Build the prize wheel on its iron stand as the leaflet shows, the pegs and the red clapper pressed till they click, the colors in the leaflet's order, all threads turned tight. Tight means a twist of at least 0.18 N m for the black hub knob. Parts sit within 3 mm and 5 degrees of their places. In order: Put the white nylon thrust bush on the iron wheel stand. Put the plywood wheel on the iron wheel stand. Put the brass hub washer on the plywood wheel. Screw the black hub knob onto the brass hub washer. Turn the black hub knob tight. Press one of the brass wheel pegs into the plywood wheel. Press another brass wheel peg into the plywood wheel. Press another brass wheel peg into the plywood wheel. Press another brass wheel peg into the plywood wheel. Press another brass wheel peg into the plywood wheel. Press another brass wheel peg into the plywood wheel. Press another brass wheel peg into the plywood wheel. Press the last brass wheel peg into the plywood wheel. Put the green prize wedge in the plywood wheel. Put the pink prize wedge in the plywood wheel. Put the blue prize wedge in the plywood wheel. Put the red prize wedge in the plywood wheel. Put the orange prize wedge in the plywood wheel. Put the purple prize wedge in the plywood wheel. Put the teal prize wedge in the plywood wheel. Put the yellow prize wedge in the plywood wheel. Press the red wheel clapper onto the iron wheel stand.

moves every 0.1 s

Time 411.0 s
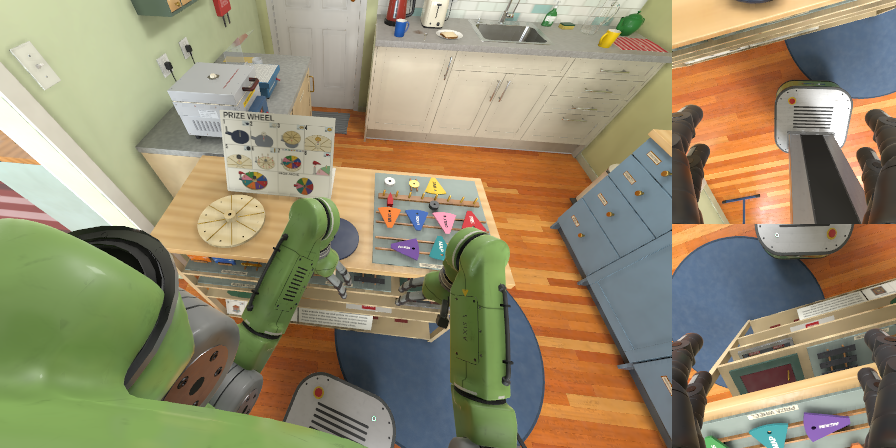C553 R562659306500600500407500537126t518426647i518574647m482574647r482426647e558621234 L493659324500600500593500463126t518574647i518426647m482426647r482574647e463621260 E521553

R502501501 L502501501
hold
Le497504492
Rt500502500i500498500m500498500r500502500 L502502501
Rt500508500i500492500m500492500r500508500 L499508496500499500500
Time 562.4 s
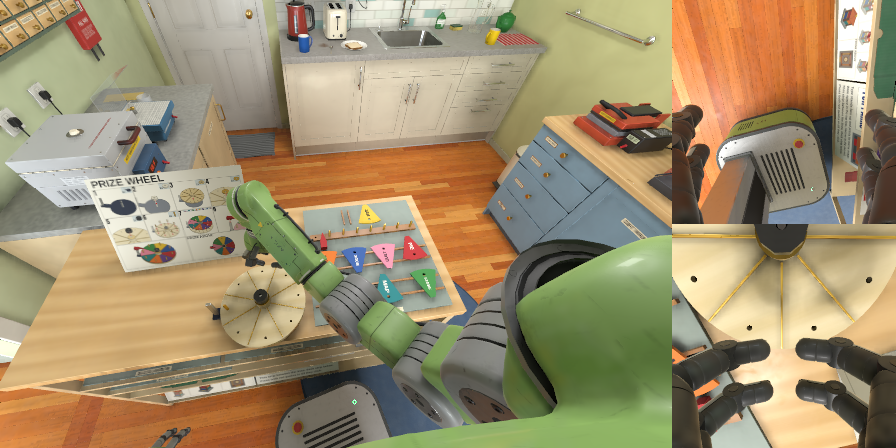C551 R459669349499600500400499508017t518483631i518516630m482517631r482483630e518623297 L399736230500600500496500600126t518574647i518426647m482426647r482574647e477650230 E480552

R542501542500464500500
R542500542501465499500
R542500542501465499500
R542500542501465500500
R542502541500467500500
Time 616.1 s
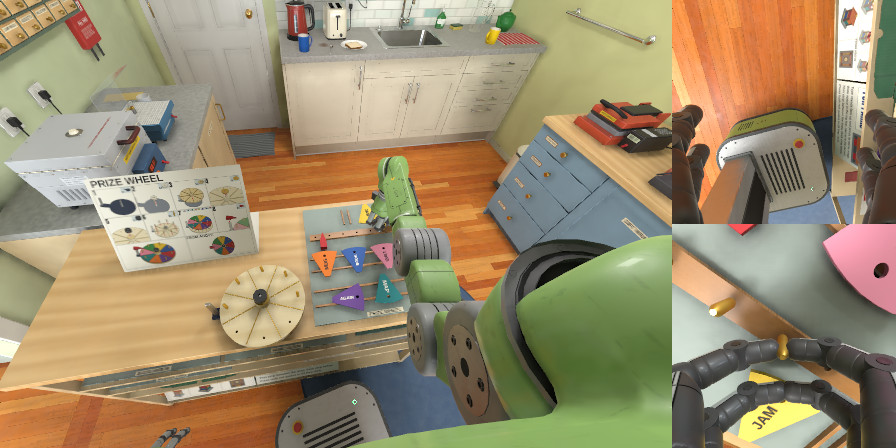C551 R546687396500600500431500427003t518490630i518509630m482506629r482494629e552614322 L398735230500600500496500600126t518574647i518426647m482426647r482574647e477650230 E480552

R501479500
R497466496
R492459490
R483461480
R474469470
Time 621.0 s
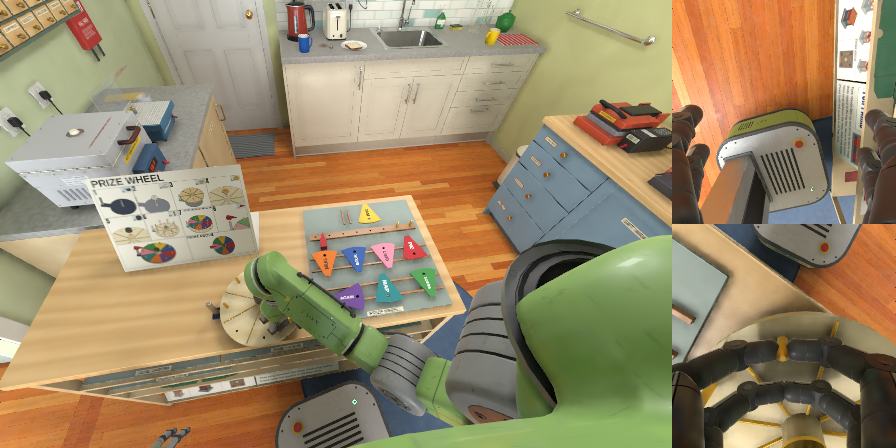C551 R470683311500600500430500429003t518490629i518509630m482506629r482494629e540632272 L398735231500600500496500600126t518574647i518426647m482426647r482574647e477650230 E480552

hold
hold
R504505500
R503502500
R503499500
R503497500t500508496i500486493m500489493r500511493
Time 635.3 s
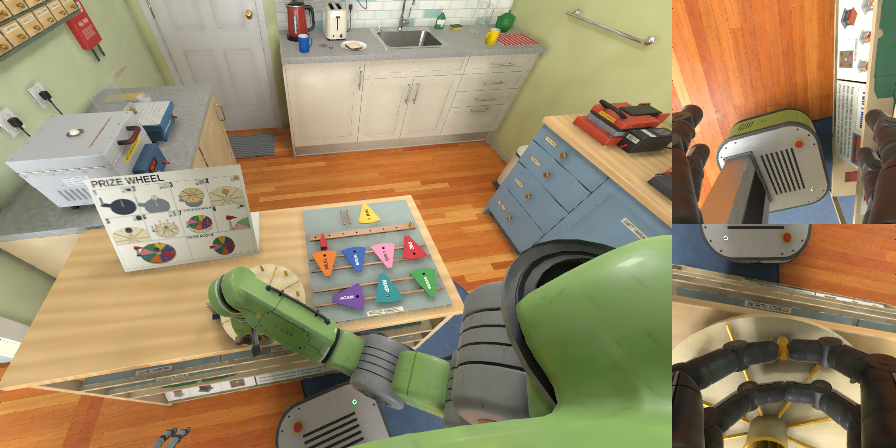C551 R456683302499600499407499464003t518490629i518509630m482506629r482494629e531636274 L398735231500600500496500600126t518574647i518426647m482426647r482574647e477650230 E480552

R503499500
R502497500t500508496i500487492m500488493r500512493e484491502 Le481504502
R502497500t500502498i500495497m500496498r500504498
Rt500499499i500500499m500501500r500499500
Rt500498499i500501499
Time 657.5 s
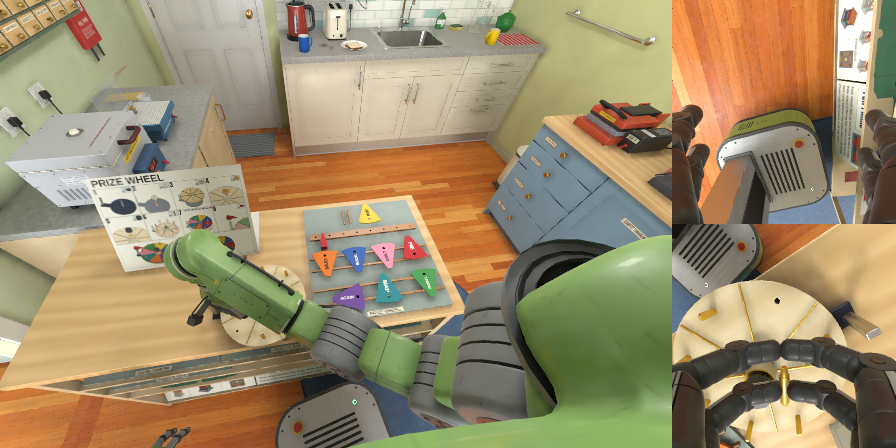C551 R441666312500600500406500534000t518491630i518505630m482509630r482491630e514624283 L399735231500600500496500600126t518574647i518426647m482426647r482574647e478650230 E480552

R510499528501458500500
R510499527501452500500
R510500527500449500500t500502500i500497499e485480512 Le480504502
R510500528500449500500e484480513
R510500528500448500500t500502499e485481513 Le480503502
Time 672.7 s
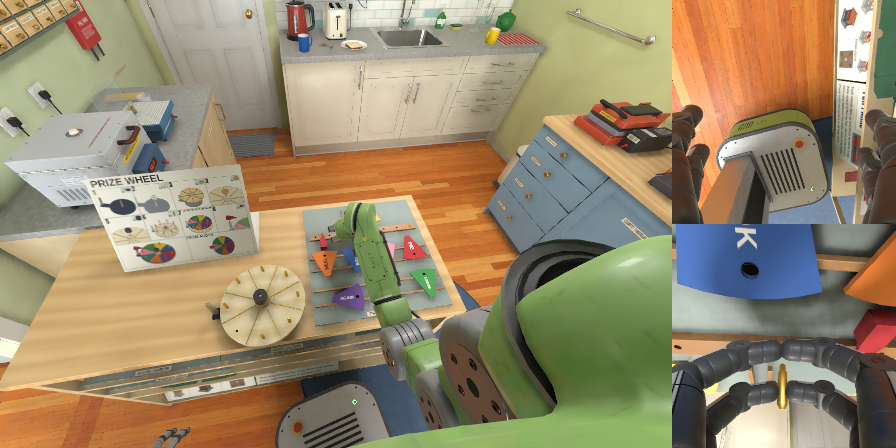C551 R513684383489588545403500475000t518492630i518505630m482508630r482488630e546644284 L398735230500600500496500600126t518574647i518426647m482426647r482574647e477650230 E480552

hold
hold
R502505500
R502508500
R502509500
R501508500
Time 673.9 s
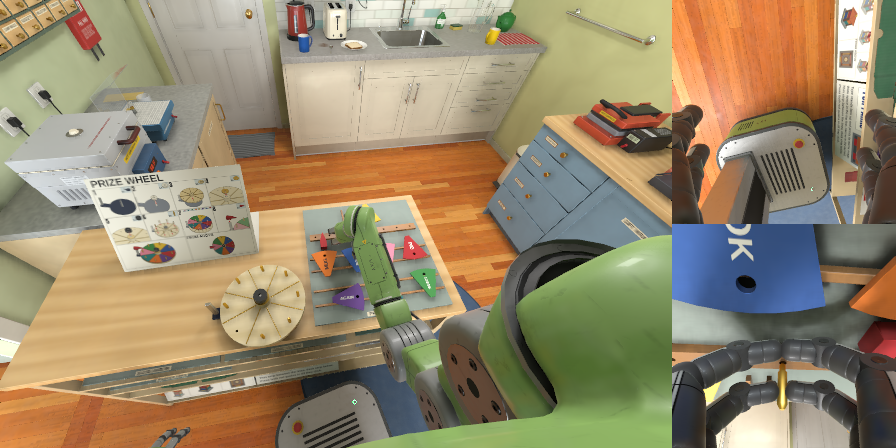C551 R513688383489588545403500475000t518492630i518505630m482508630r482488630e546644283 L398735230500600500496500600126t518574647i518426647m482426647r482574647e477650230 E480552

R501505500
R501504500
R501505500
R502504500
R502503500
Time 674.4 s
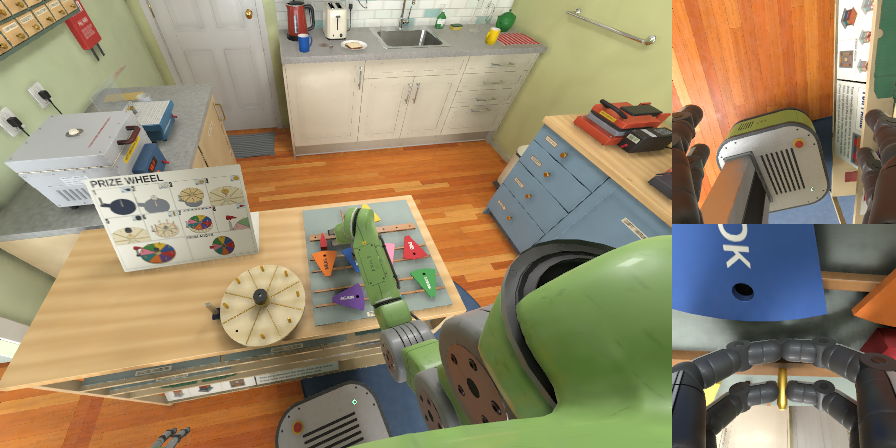C551 R513689383489588545403500475000t518492630i518505630m482508630r482488630e546644283 L398735230500600500496500600126t518574647i518426647m482426647r482574647e477650230 E480552

hold
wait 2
Rt500500499i500499499
Rt500496500i500504500m500503500r500499500
Rt500492501i500510501m500507501r500496501
Rt500492501i500511501m500508501r500495501
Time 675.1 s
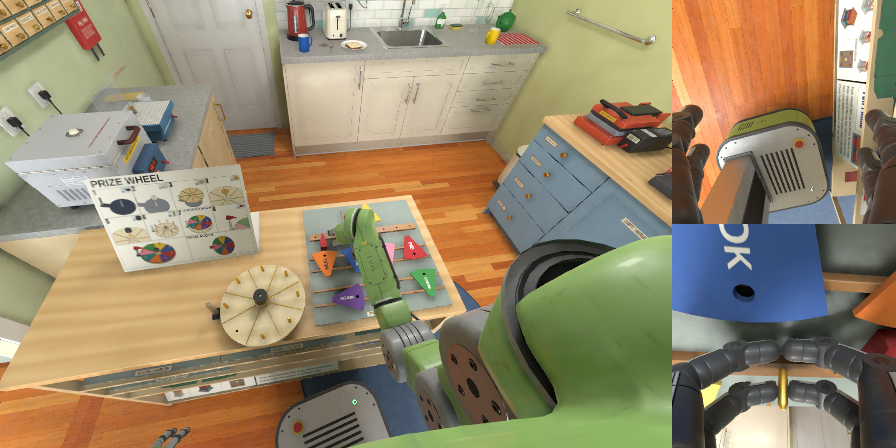C551 R513689383489588545403500475004t518489630i518508630m482511630r482487630e547644283 L398735230500600500496500600126t518574647i518426647m482426647r482574647e477650230 E480552

Rm500507501
hold
hold
hold
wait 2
R501492500
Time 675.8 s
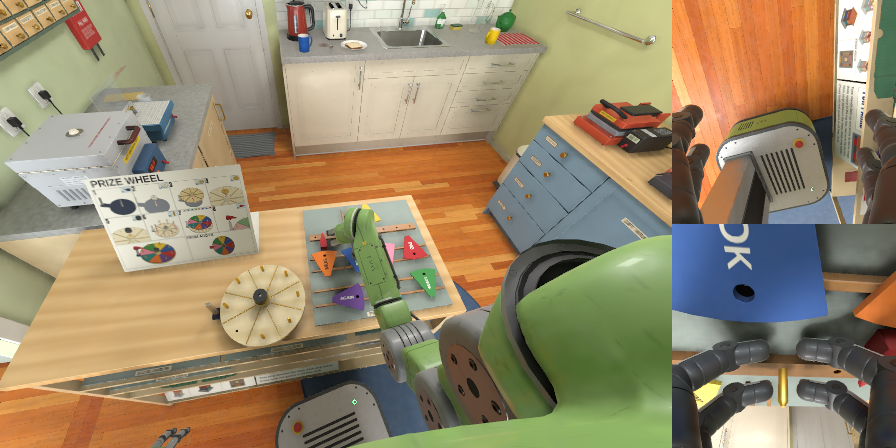C551 R513689383489588545403500475018t518483631i518517631m482517631r482483631e547644283 L398735230500600500496500600126t518574647i518426647m482426647r482574647e477650230 E480552

R501482501
R502475505499501500500
R503475510495505501500
R503483513485516503500
R503494514476527504500
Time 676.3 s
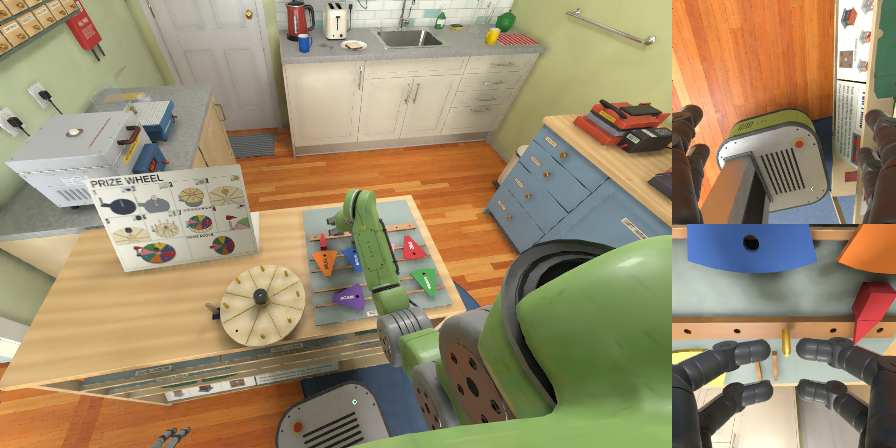C551 R513679387491592538401497485018t518483631i518517631m482517631r482483631e544640292 L398735231500600500496500600126t518574647i518426647m482426647r482574647e477650230 E480552

R502500513471534503500
R501501512471535501500
R501499510479525499500
R502499508489514498500
R502500503495506499500
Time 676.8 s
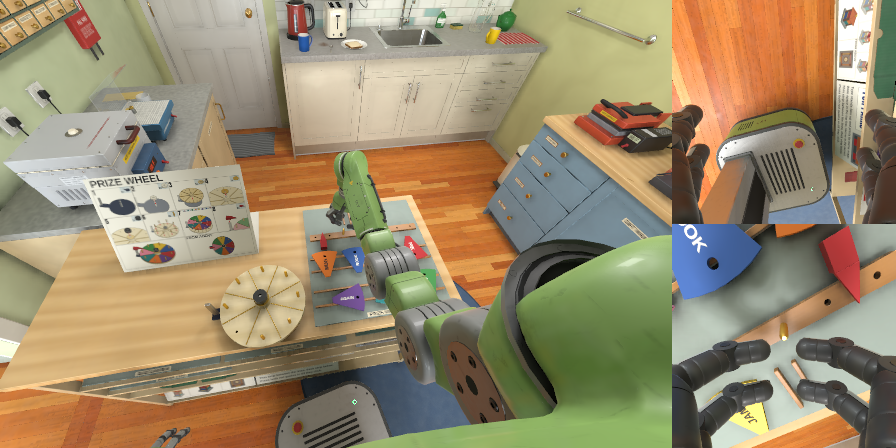C552 R514678390500600501406499534018t518483631i518517631m482517631r482483631e539625317 L398735230500600500496500600126t518574647i518426647m482426647r482574647e477650229 E480552

R502500501
hold
hold
hold
hold
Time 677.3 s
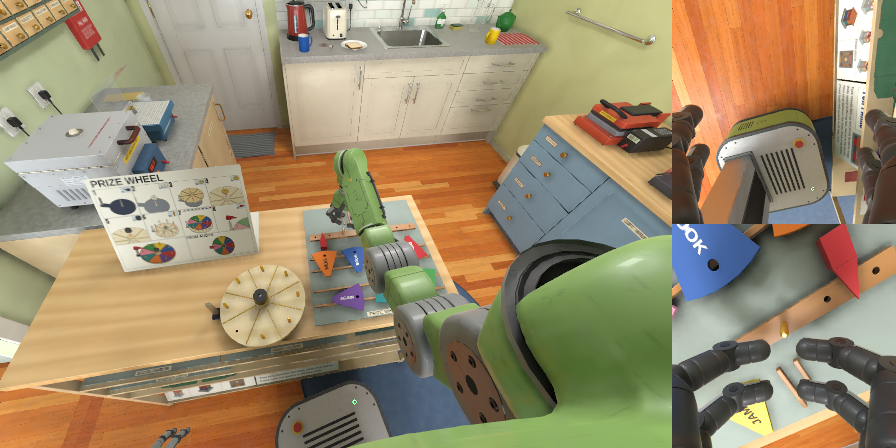C551 R514678391500600500407500536018t518483631i518517631m482517631r482483631e538624319 L398735230500600500496500600126t518574647i518426647m482426647r482574647e477650230 E480552

hold
R501501500
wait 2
R500510500
R500518500
R500519499
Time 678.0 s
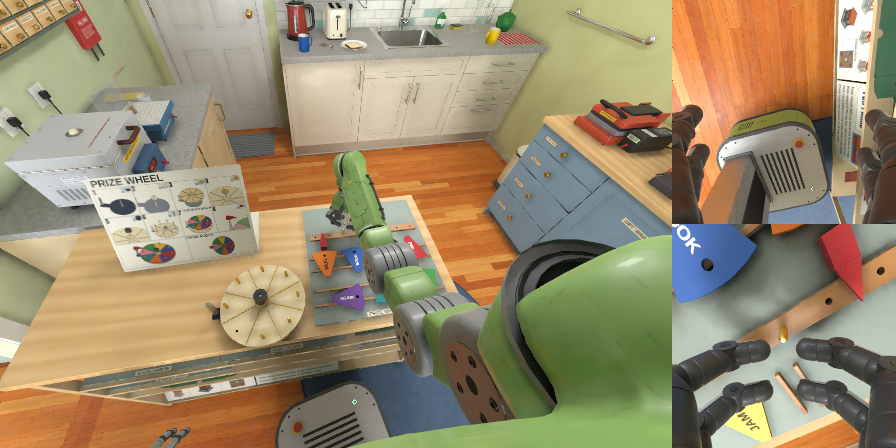C551 R514682391500600500407500536018t518483631i518517631m482517631r482483631e538625319 L398735230500600500496500600126t518574647i518426647m482426647r482574647e477650230 E480552

R501515500
R501513500
R501510500
R501506500
hold
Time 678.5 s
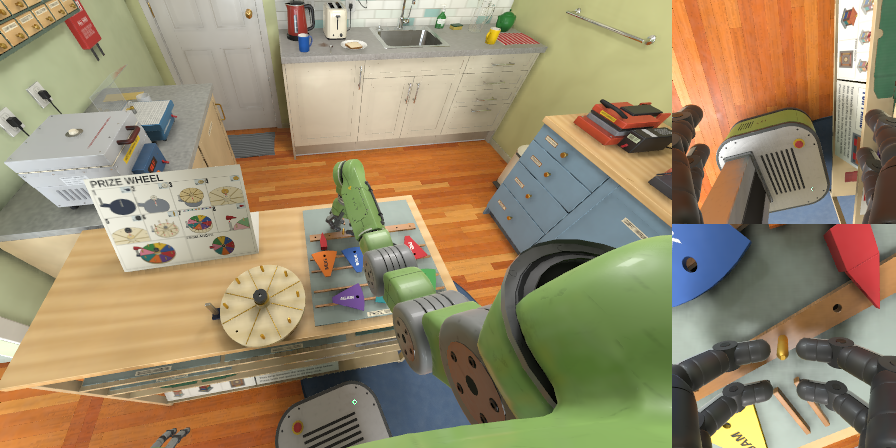C552 R514687391500600500407500536018t518483631i518517631m482517631r482483631e538626318 L398735230500600500496500600126t518574647i518426647m482426647r482574647e477650230 E480552

hold
Rt500504500i500497500m500497500r500503500
Rt500506500i500495500m500495500r500505500
Rt500506500i500495500m500495500r500505500
Rt500504500i500495500m500495500r500505500
Rt500503500i500495500m500495500r500505500
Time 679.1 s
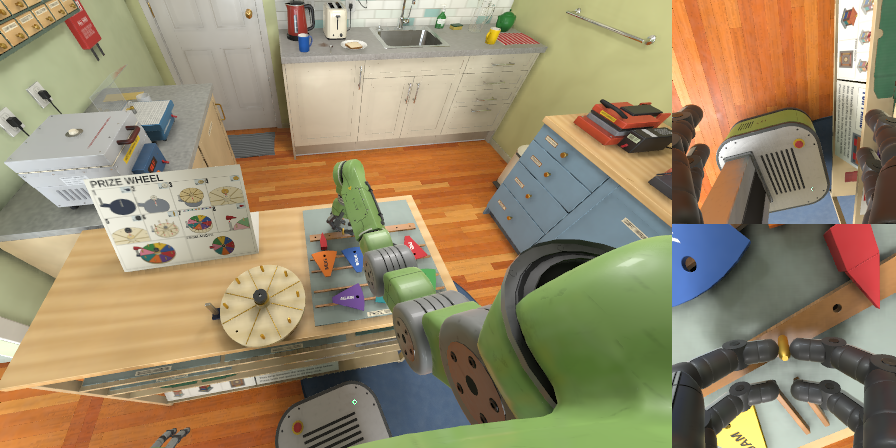C551 R513687391500600500407500536006t518489631i518512631m482512631r482489631e538626318 L398735230500600500496500600126t518574647i518426647m482426647r482574647e477650230 E480552

Rt500498500i500498500m500495500r500505500
Ri500500499m500495500r500505500
Rm500495500r500505500
Rt500504498i500495498m500497498r500503498
Rt500509495i500488494m500491493r500509493
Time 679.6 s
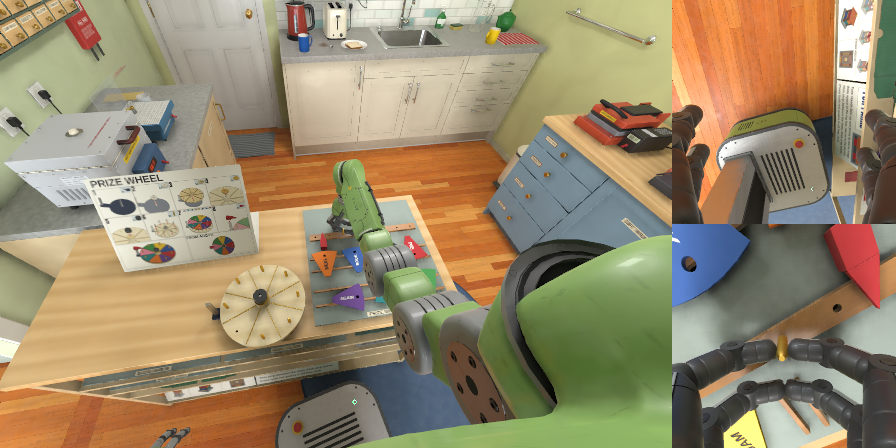C552 R513687391500600500407500536007t518488631i518511630m482507631r482494631e538626318 L398735230500600500496500600126t518574647i518426647m482426647r482574647e477650230 E480552

Rt500512493i500483490m500485489r500515489
Rt500511493i500483489m500485489r500515489
Rt500511493
hold
hold
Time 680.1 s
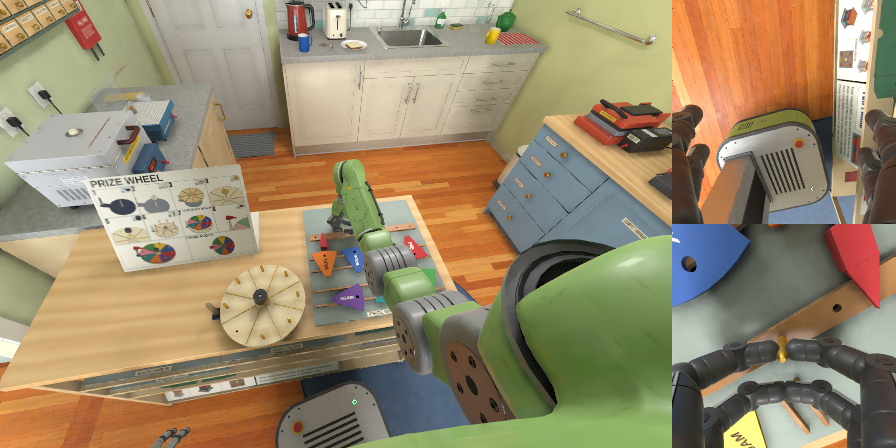C551 R513687391500600500407500536003t518490630i518509630m482506629r482494629e538626318 L398735230500600500496500600126t518574647i518426647m482426647r482574647e477650230 E480552

hold
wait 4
R502501500
hold
hold
R501491500
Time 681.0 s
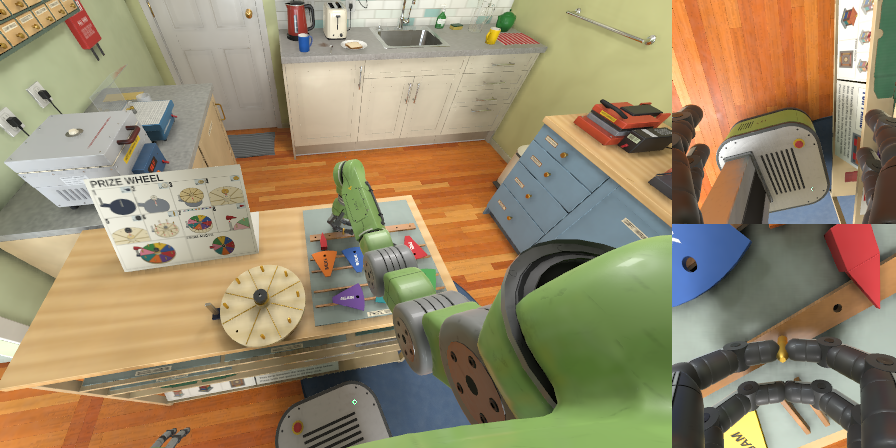C552 R514687391500600500407500536003t518490630i518509630m482506629r482494629e539626318 L398735230500600500496500600126t518574647i518426647m482426647r482574647e477650230 E480552

R501479499
R497465496
R492459489
R483460479
R475469469
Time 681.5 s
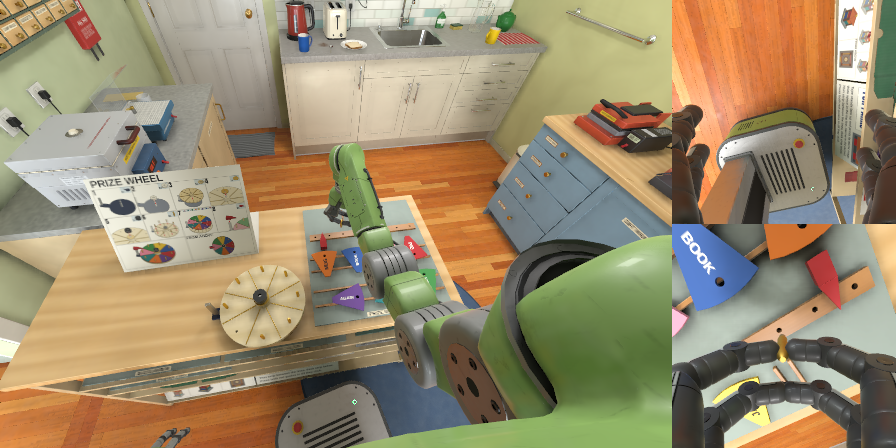C552 R510670386500600501407499536003t518490630i518509630m482506629r482495629e537624315 L398735230500600500496500600126t518574647i518426647m482426647r482574647e477650229 E480552

R469480463499501500500
R467489460
R466496458499501500500
R466500458499501500500e481498475 Le483503502
R466502458e482494475 Le483503502
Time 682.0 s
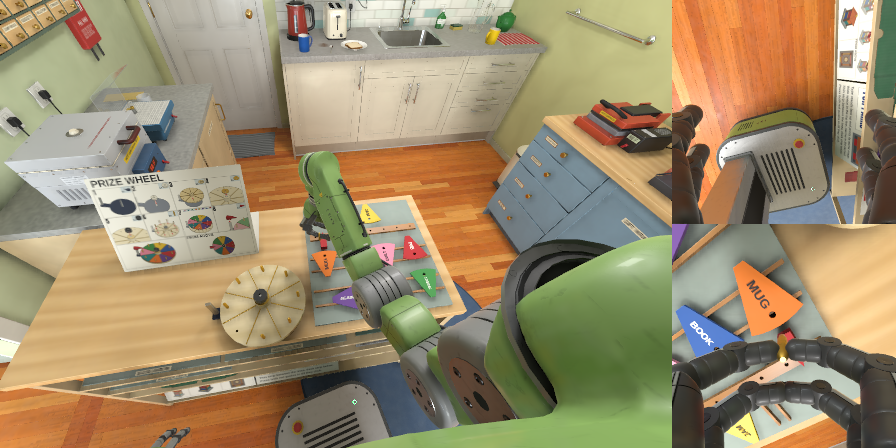C551 R492663366500600501407499537003t518490630i518509630m482506629r482495629e532626302 L398735230500600500496500600126t518574647i518426647m482426647r482574647e477650230 E480552

R466502457499501500500e482495478
R466502457e481497481
R466501458499501501500e481494482 Le481503502
R466501458499501501500e480494484
R467502457499502500500e478496486
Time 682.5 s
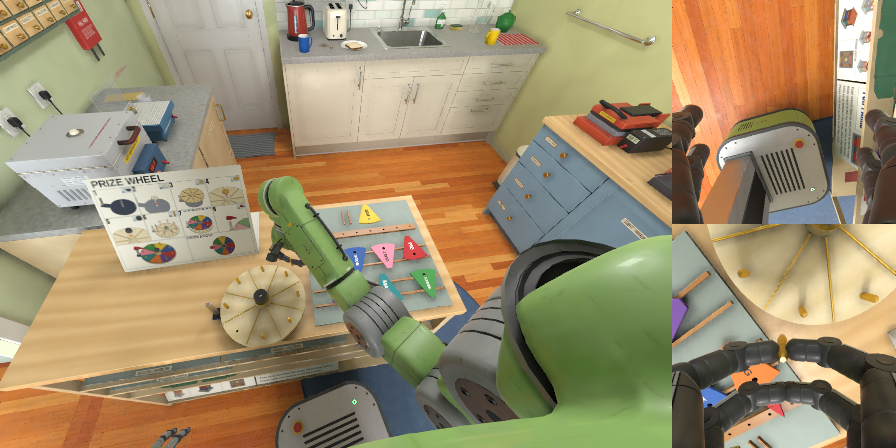C551 R473663344500600501408500539003t518490630i518509630m482506629r482495629e528625291 L398736231500600500496500600126t518574647i518426647m482426647r482574647e477650230 E480552

R467501458e476496487
R467501458499501501500e475495488
R467501458e473495489
R467501458499501501500e471495490
R467503459
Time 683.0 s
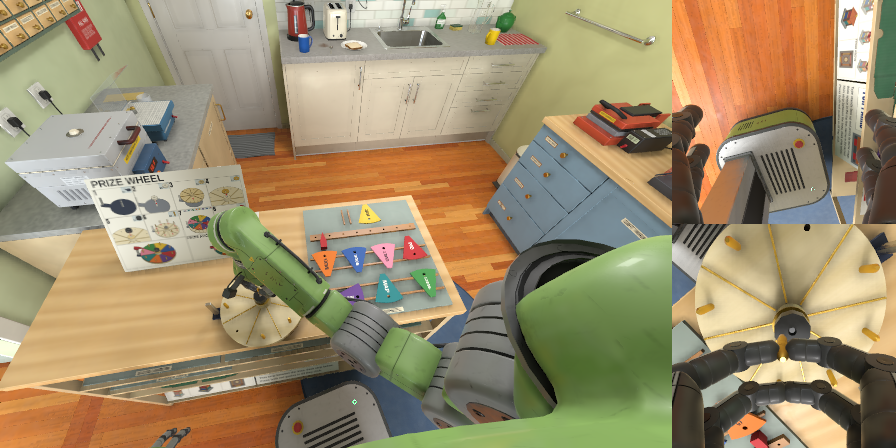C551 R455664322500600501409500541003t518490630i518509630m482506629r482495629e522625284 L398735231500600500496500600126t518574647i518426647m482426647r482574647e478650230 E480552

R468507459
R473517464
R479526471
R488528483
R496523493t501511494i499482489r500514491
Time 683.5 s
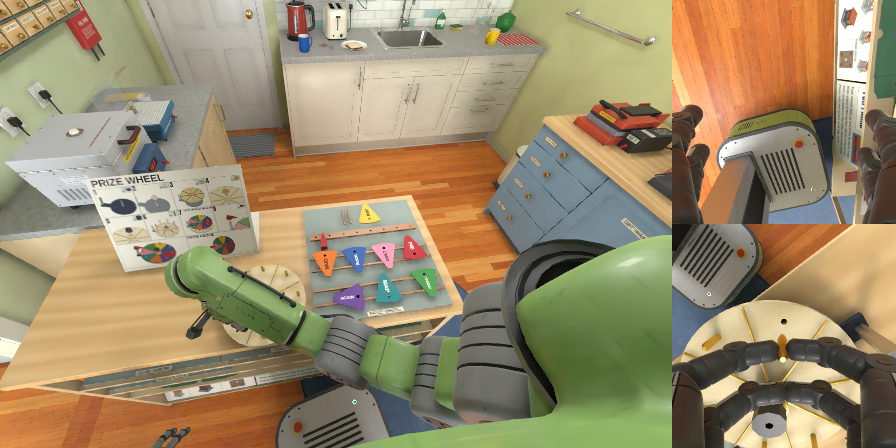C551 R441673306501600500409501542003t518490630i518509630m482506629r482495629e516630279 L399735231500600500496500600126t518574647i518426647m482426647r482574647e478650230 E480552

R501513499
R503505500
hold
hold
hold
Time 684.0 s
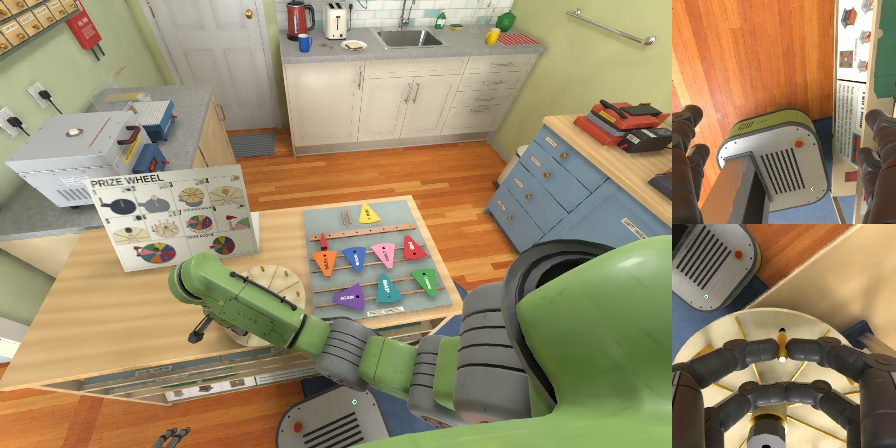C551 R441676305500600500409500541003t519490631i518509631m482506629r482495629e516631279 L399735231500600500496500600126t518574647i518426647m482426647r482574647e478650230 E480552

hold
R503500500
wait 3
R503504501
R504508502
R504509502
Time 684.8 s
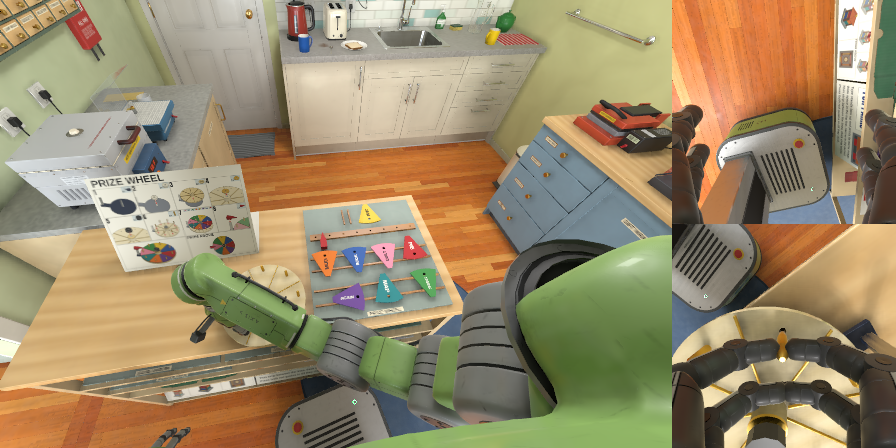C551 R441677306500600500409500541003t519490631i518509631m482506629r482495629e516632279 L399735231500600500496500600126t518574647i518426647m482426647r482574647e478650230 E480552

R503509501
R503507500
R503506500
hold
hold
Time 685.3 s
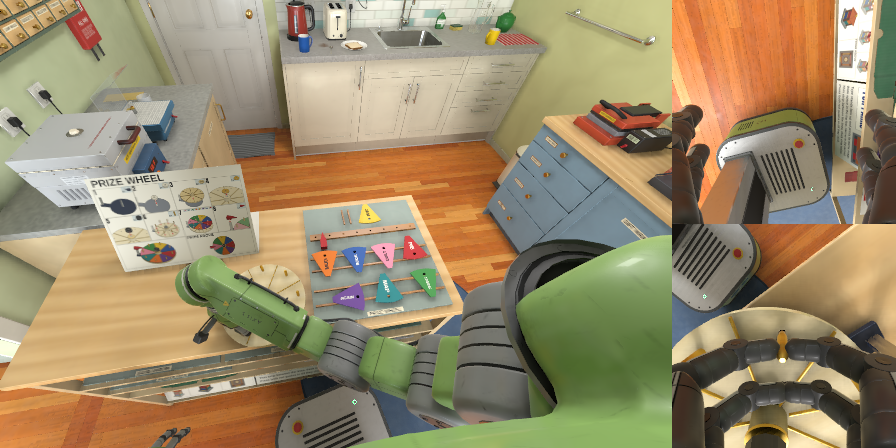C551 R441680306500600500409500541003t519490631i518509630m482506629r482495629e517633279 L399735231500600500496500600126t518574647i518426647m482426647r482574647e478650230 E480552

hold
R502503499
R503506499
R503507499
R503508499
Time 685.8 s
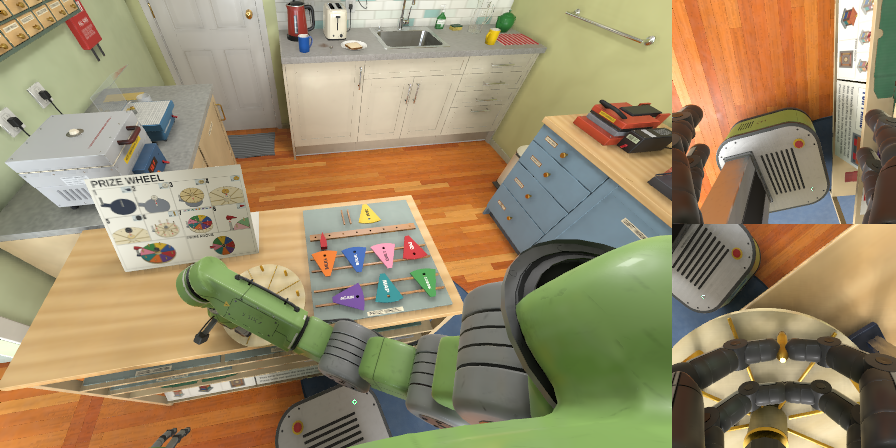C551 R441681306499600500409499541003t519490630i518509630m482506629r482495629e517634279 L398735231500600500496500600126t518574647i518426647m482426647r482574647e477650230 E480552

R503509498
R503510498
R504511498
R504512499
hold
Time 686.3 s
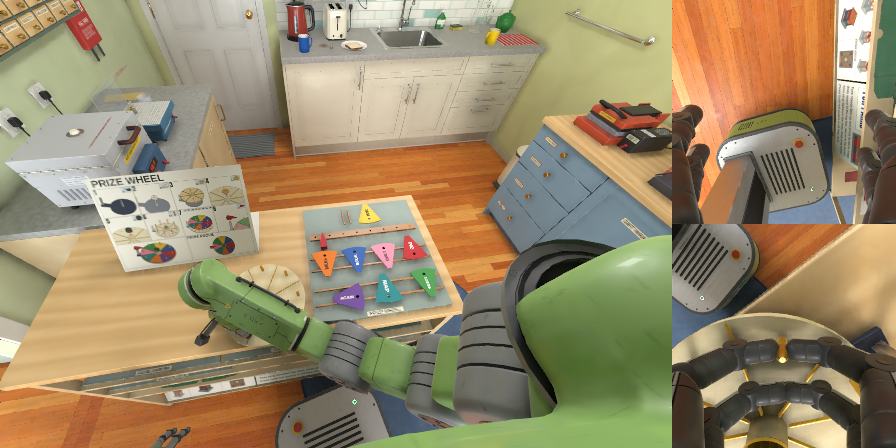C551 R441683306499600500409499541003t519490630i518509630m482506629r482495629e517634279 L398735231500600500496500600126t518574647i518426647m482426647r482574647e477650230 E480552

hold
hold
R504505500
R504502500
R503499500
R502496500t500508496i500486492m500489494r500511494
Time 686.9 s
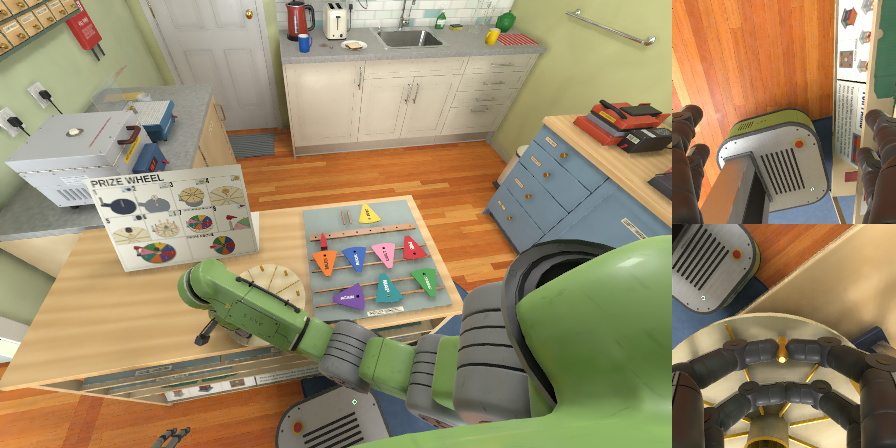C551 R441683306499600500409499541003t519490630i518509630m482506629r482495629e517634279 L399735231500600500496500600126t518574647i518426647m482426647r482574647e478650230 E480552

Rt500503498i500495497m500496498r500504498
Rt500499499i500500499m500501500r500499500
Ri500501500
Rt500498499i500502499m500501499r500498499
R503500500t500498499i500502499m500502499r500498499
Rt500494500i500506499m500507500r500493500
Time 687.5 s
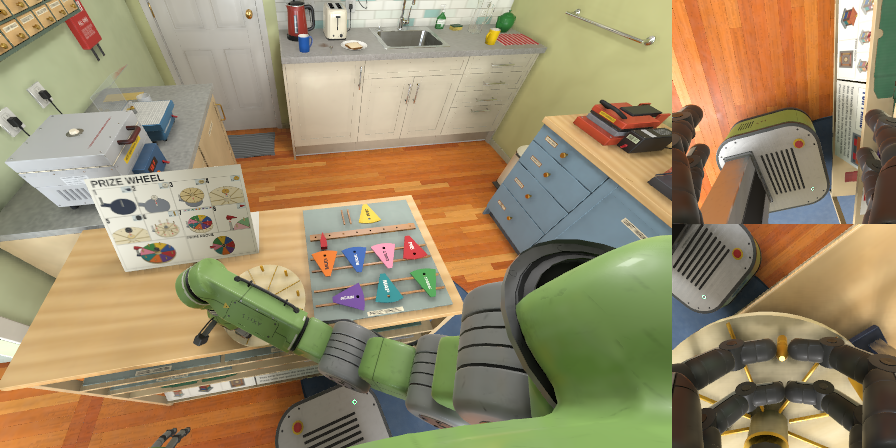C551 R441682306500600500409500541008t519487630i518511630m482508629r482493629e517634279 L399735231500600500496500600126t518574647i518426647m482426647r482574647e478650230 E480552

Ri500506500m500508501r500492501
Rt500497501i500505501m500507502r500492502
hold
Rm500502501
hold
Rm500501500
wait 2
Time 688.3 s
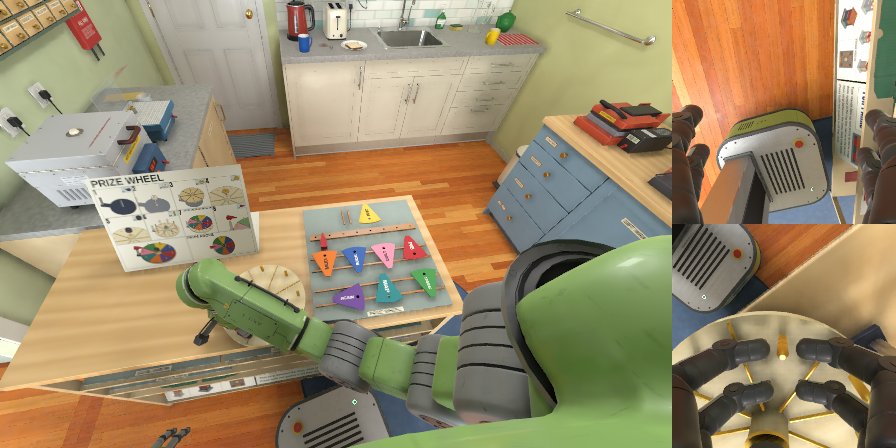C551 R441682306500600500409500541018t519483631i518517630m482516631r482484630e517634279 L399735231500600500496500600126t518574647i518426647m482426647r482574647e478650230 E480552

R502493500
R502485500
R502476500
R503473499
R503476500
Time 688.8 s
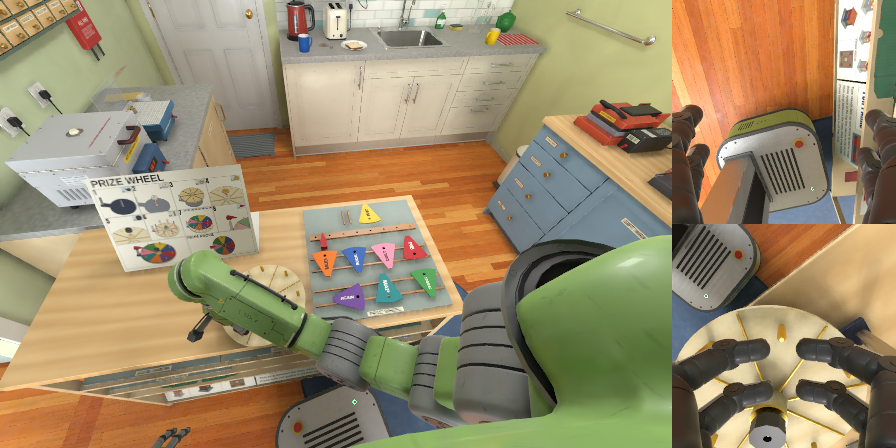C551 R441674306499600500409499541018t519483631i518517630m482517631r482484630e516630279 L399735231500600500496500600126t518574647i518426647m482426647r482574647e478650230 E480552

R503483500
R503491500
hold
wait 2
Rm500501500
Rt500494506i500507506m500507506r500493506
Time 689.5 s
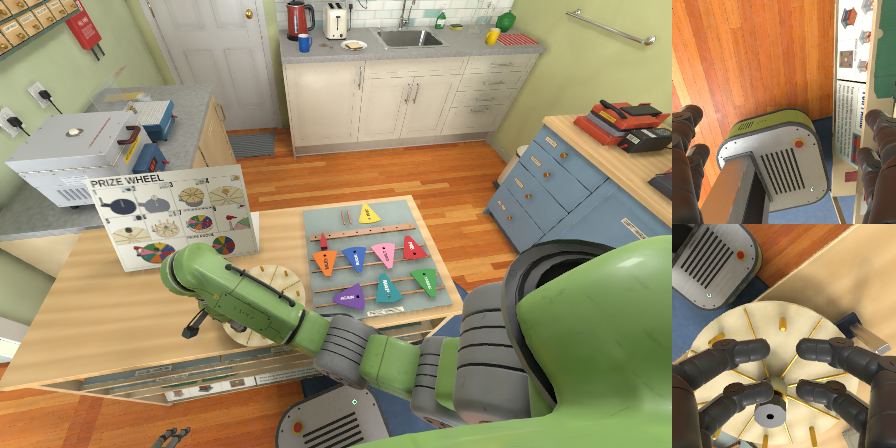C551 R441668306500600500409500541018t519483631i518517630m482517631r482484630e515628280 L399735231500600500496500600126t518574647i518426647m482426647r482574647e478650230 E480552

Rt500478515i500524516m500524516r500476516
Rt500460517i500544517m500544517r500455517
Rt500454510i500549510m500549510r500450510
Rm500535501
Rt500480498i500518498m500518498r500482498
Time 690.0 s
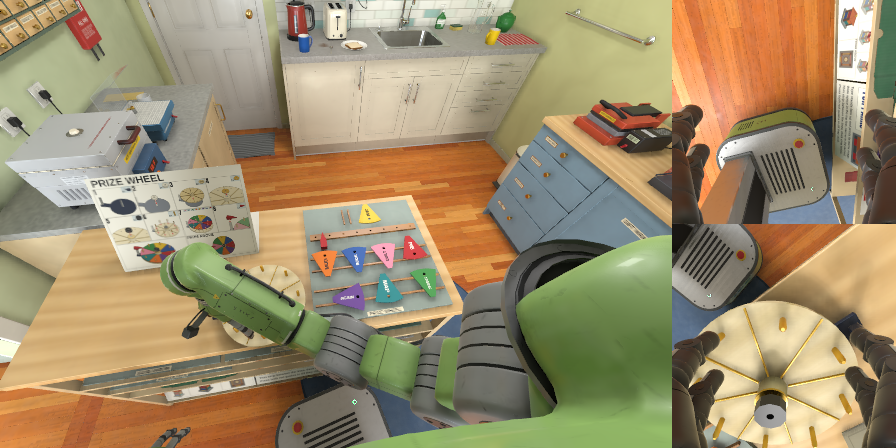C551 R441668306500600500409500541117t519435648i518568648m482568648r482432648e515628280 L399735231500600500496500600126t518574647i518426647m482426647r482574647e478650230 E480552

Rm500506498
Rr500498499
R503499500t500504500i500498500m500498500r500502500
R506494501t500513500i500492500m500492500r500508500
R513489503i500489500m500488500r500511500
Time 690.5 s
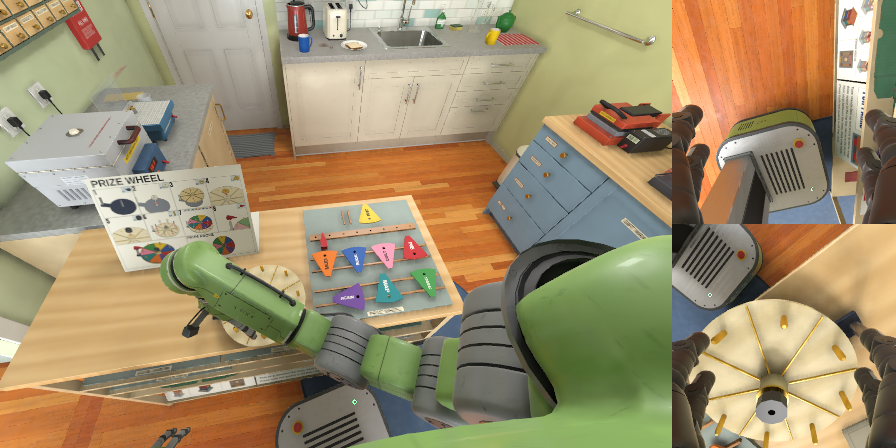C551 R442666306500600500409500541117t519435647i518568647m482568647r482431647e516627280 L399735231500600500496500600126t518574647i518426647m482426647r482574647e478650230 E480552

R530491508t500510499i500490499m500489499r500510499e504490499 Le480504502
R546497513t500506499i500490499m500490499r500510499e517491497 Le480504502
R555501516500499500500t500505500i500490500m500489500r500510500e523494495 Le480504502
R556502517500497499500t500504500i500489500m500489500r500512500e523494495 Le480504502
R556503518500495499500t500505500i500495500m500494500r500505500e522492494 Le480504502
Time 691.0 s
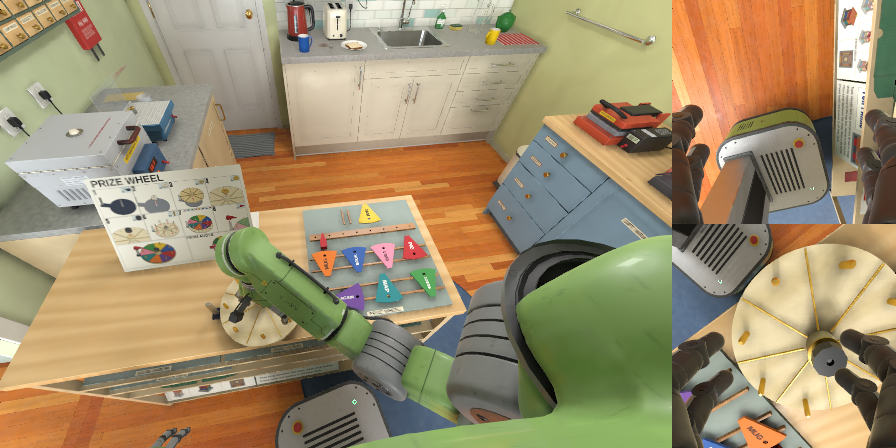C551 R465664313499600500408499539091t519445647i518552647m482551647r482448647e532626276 L398735231500600500496500600126t518574647i518426647m482426647r482574647e477650230 E480552

R555503518500494499500t500506500i500496500m500496500r500504500e521493493
R556503518500493499500t500498500i500497500m500496500r500503500e519493492 Le481502502
R556502517500492499500t500504501i500486500m500485500r500515500
R557503518500492498500t500501500i500498500m500499500r500502500
R556502519500492498500t500505500i500495500m500497500r500505500
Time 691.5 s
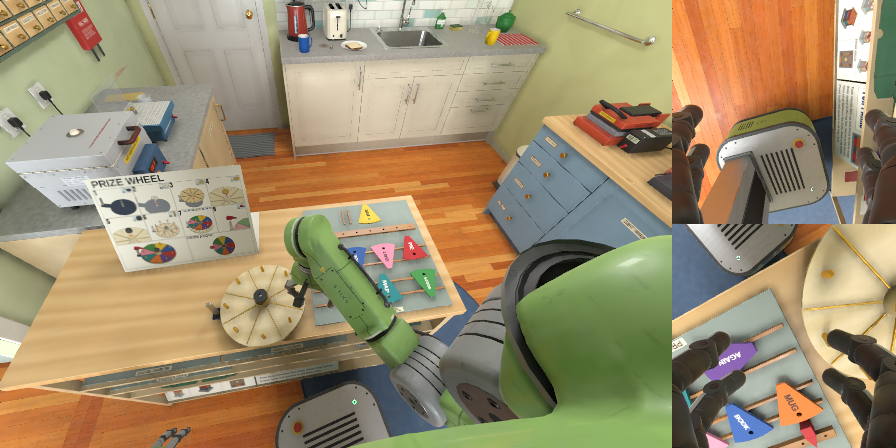C551 R493664322499600500404499526078t519449647i518544647m482543647r482456647e548624269 L398736231500600500496500600126t518574647i518426647m482426647r482574647e477650230 E480552

R553503524500492499500i500506500m500507500r500494500
R550503530500491499500
R542503539500491499500e492497516
R536502545500492498500e488498526
R536502547500492498500
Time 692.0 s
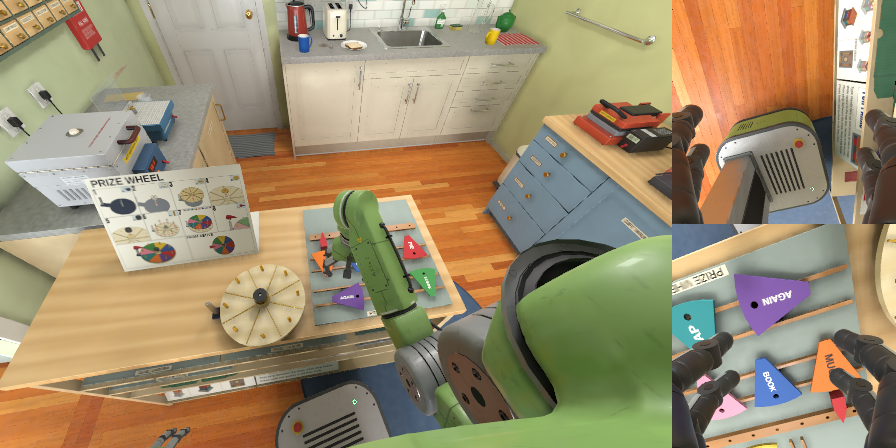C551 R515664340499600500401499512081t519451647i518549647m482548647r482452647e549622272 L398735231500600501496499600126t518574647i518426647m482426647r482574647e477650230 E480552

R539502543501491499500
R546502534501491500500
R552501525501492499500
R556501516501492499500e504497505
R557501511501491499500e505499502
